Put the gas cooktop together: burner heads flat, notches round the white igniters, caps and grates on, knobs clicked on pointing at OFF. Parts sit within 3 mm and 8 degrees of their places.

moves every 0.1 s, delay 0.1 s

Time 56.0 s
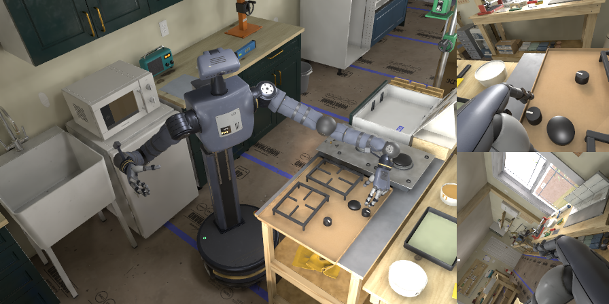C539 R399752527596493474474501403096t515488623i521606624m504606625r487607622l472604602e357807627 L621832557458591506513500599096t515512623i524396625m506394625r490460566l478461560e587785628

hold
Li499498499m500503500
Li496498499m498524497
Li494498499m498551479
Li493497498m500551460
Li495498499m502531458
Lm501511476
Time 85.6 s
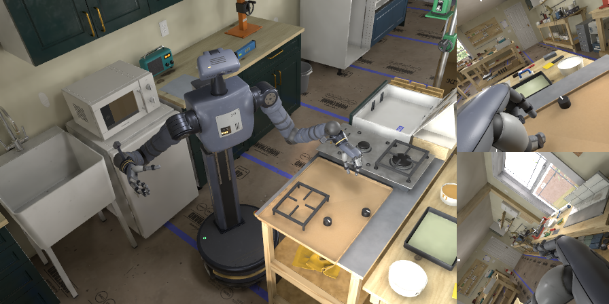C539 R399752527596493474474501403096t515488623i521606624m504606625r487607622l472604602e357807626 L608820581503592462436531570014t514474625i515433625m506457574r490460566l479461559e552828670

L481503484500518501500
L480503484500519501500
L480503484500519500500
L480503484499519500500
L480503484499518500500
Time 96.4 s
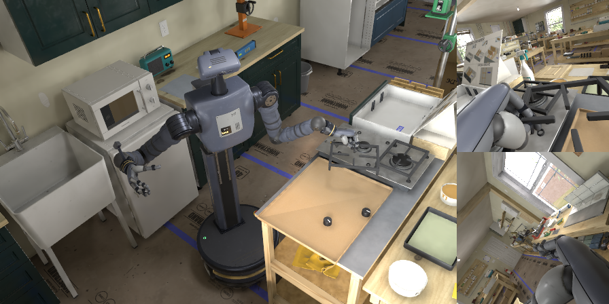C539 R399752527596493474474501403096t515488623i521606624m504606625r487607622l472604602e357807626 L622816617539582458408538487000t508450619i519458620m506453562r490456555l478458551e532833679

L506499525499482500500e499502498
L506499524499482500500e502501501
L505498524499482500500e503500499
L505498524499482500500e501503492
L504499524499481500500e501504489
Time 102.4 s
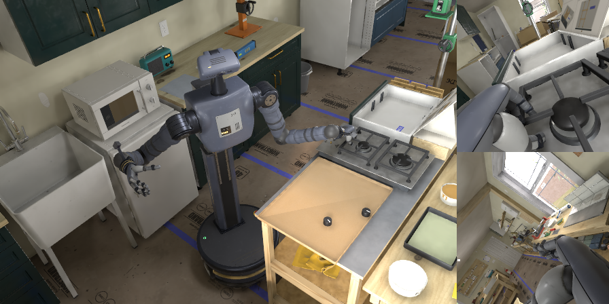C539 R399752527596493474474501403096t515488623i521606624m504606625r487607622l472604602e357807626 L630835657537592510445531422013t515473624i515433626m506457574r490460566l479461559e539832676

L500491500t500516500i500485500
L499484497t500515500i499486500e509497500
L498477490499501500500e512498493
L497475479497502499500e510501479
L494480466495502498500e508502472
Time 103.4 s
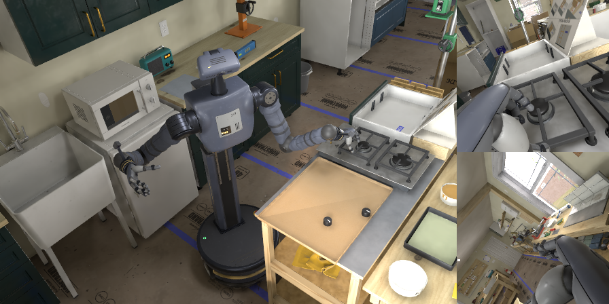C539 R399752527596493474474501403096t515488623i521606624m504606625r487607622l472604602e357807626 L624821629541591496442523422038t515490624i514417626m506456575r490460566l479461559e544832658

L490501450492504498500e495499474
L490503450492503498500e495498475
L491504451493502498500e493497474
L491505450493503498500e491496474
L491506450492503497500e491496476
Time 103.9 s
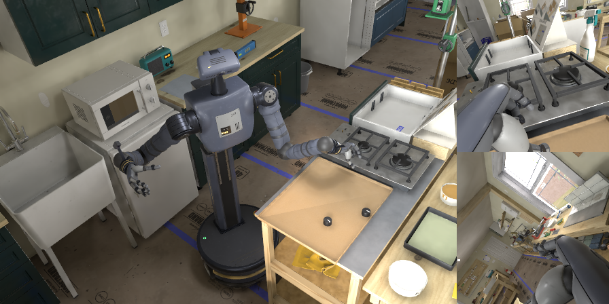C539 R399752527596493474474501403096t515488623i521606624m504606625r487607622l472604602e357807626 L619822600545587481438514422038t515490624i514417626m506456575r490460566l479461559e540831643

L491507451492503498500
L491508451492503498500
L491509451492502498500
L490510451492502498500e494493480
L491509455493503498500e501493486
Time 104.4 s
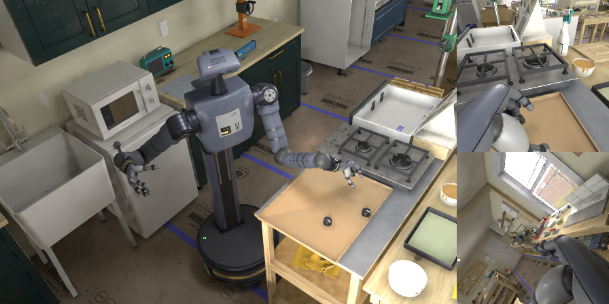C539 R399752527596493474474501403096t515488623i521606624m504606625r487607622l472604602e357807626 L613826572547582466435505424038t515490624i514417626m506456575r490460566l479461559e535828629

L493508461494502498500e508494491
L495507469495502499500e510494493
L497505478496501499500e508496496
L497503487e507497498
hold
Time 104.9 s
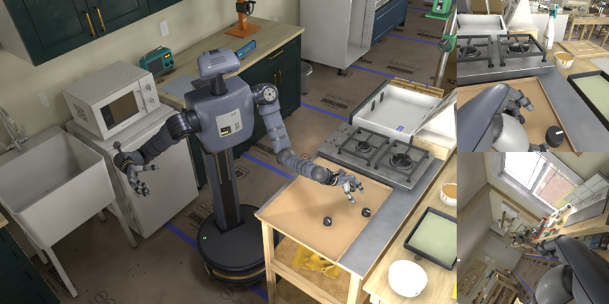C539 R399752527596493474474501403096t515488623i521606624m504606625r487607622l472604602e357807626 L609830554548577457433500425038t515490624i514417626m506456575r490460566l479461559e538825623

L500500500500501500500
hold
hold
L503505497e507498502
L507511494e515497503
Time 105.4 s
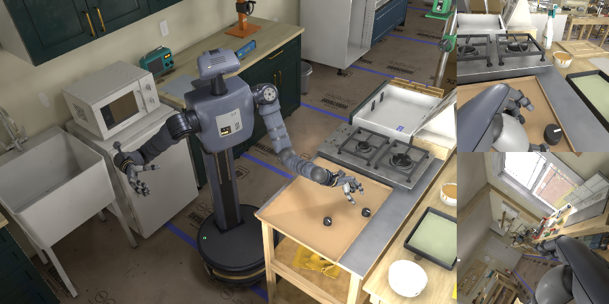C539 R399752527596493474474501403096t515488623i521606624m504606625r487607622l472604602e357807626 L609830553548576457433500426038t515490624i514417626m506456575r490460566l479461559e539824623

L511518491e520495503
L514524489e522492502
L514525489e520491501
L512522491e516492499
L508517493e511494499
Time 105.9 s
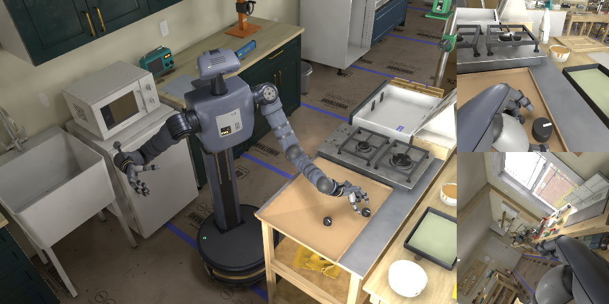C539 R399752527596493474474501403096t515488623i521606624m504606625r487607622l472604602e357807626 L616842547548576457433500426038t515490624i514417626m506456575r490460566l479461559e549821624

L505511496e507495499
L503505499e504498500
hold
hold
hold
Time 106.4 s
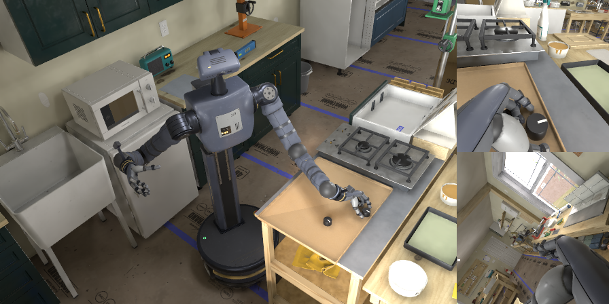C539 R399752527596493474474501403096t515488623i521606624m504606625r487607622l472604602e357807626 L618846546548577457433500426038t515490624i514417626m506456575r490460566l479461559e553819624

Lt500495500i500503500
Lt500494500i500504500
hold
Lt500496500i500506500
Lt500497500i500507500
Lt500497500i500507499
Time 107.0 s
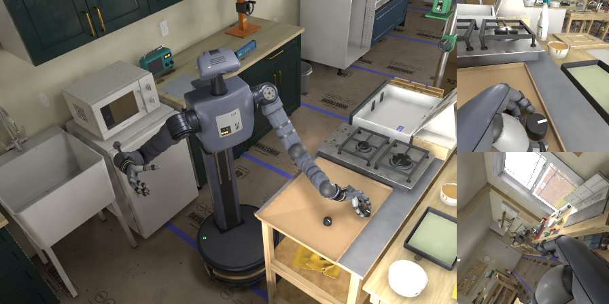C539 R399752527596493474474501403096t515488623i521606624m504606625r487607622l472604602e357807626 L618846546548577457433500426030t515484624i515422626m506456575r490460566l479461559e553819624

Lt500496500i500508499
Lt500496500i500506500
Lt500496500i500505500
Li500503499
Lt500491498i501508498m500500498r500500498l500500499
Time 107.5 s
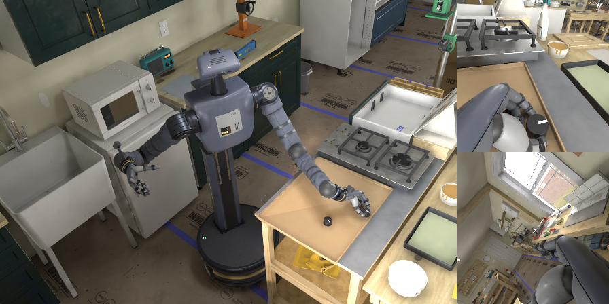C539 R399752527596493474474501403096t515488623i521606624m504606625r487607622l472604602e357807626 L618846546548577457433500426022t515480625i515430626m506456574r490460566l479461559e553819624

Lt501486497i502513497m500500497r500500497l501500497
Lt501486497i502513497m500500497r500500497
Lt501485497i502515496m500500497r500500497l501499497
Lm500500497r500500497
Lm500500497r500500497l500500498
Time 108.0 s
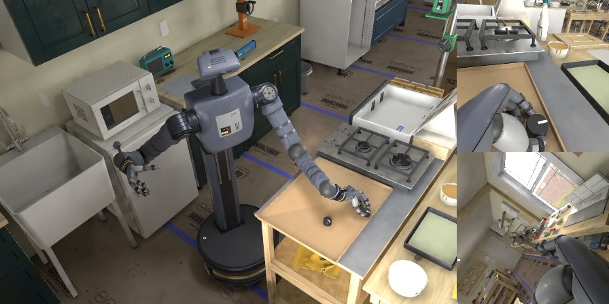C539 R399752527596493474474501403096t515488623i521606624m504606625r487607622l472604602e357807626 L618846546548577457433500426020t515478624i515432625m506456571r490460562l479461556e553819624

Lm500500497r500500497l500500498
L500499500
L500494500m500500497r500499497l500499498
L500487500
L500477500t502485497m500500497
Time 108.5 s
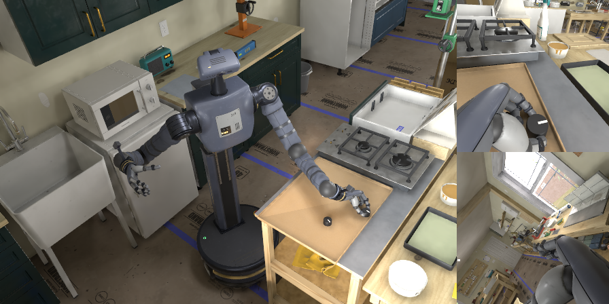C539 R399752527596493474474501403096t515488623i521606624m504606625r487607622l472604602e357807626 L618845546548577457433500426020t515478624i515432625m506456566r490460558l479460553e553819624

L500468503r499499499l500499499
L500462513
L500461524
L500469537m500499499r500498499e511506526
L499480546e510510537
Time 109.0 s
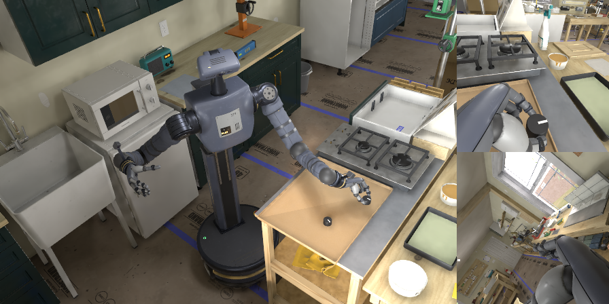C539 R399752527596493474474501403096t515488623i521606624m504606625r487607622l472604602e357807626 L618828551548576457433500426020t515478624i515432625m506456563r490458556l478458551e555819626

L499488551500501500500e506512542
L498491553e503511544
L498492553e502508545
L498493552e501506545
L499494552e499504546
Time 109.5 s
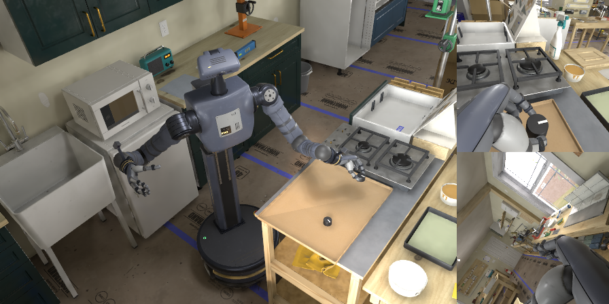C539 R399752527596493474474501403096t515488623i521606624m504606625r487607622l472604602e357807626 L617820579547576456432500427020t515478624i515432625m506455563r490457556l478458551e559824649

L499495553e496503547
L499497553500500500500e493501548
L498498553e489499549
L498498553e484497549
L499500553501501500500e478495549
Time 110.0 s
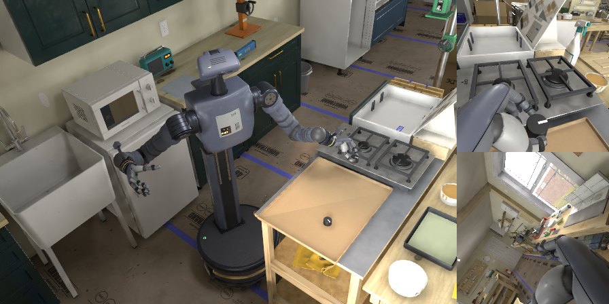C539 R399752527596493474474501403096t515488623i521606624m504606625r487607622l472604602e357807626 L617817608547576456432500427020t515478624i515432625m506455563r490457556l478458551e557825676

L499502553e473493548
L498503553e468492546
L498503553e463490543
L498504552500500500500e459488539
L498505552e457486536
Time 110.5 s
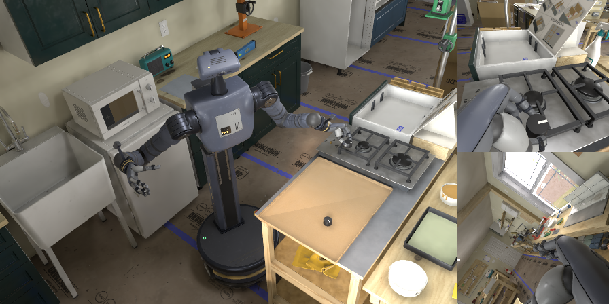C539 R399752528596493474474501403096t515488623i521606624m504606625r487607622l472604602e357807626 L617818638546577455431500428020t515478624i515432625m506455563r490457556l478458551e541821702

L498506553500500500500e456483532
L499507553e455481528
L499508553e457479524
L498508552e460477521
L498508551500500500500
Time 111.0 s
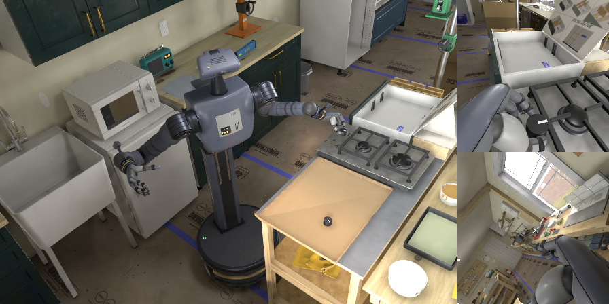C539 R399752528596493474474501403096t515488623i521606624m504606625r487607622l472604602e357807626 L616822667546577455430500429020t515478624i515432625m506455563r490457556l478458551e517811720

L498507545
L499507538
L499505528
L499503519
L500502509e495499500
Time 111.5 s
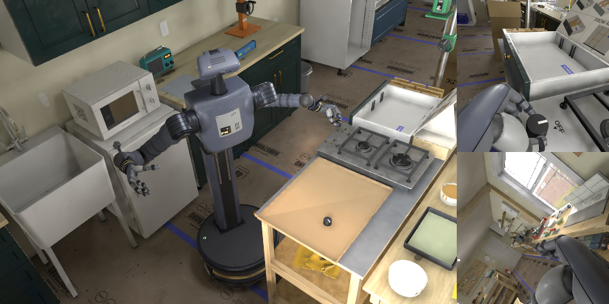C539 R399752528596493474474501403096t515488623i521606624m504606625r487607622l472604602e357807626 L616825690545577455430499429020t515478624i515432625m506455563r490457556l478458551e503800727

L500501502e498503498
Le499502499
hold
hold
L500500500500501500500
L502501498
